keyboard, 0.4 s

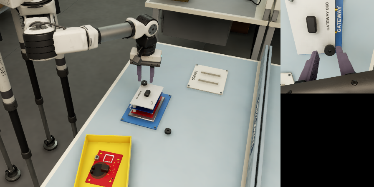R 25 736 989, 0 100 0, -99 0 17, 35. Base. Camera 837, 0 63 77, 100 -1 0

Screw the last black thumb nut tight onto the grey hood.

> d26 r3 s62 q16
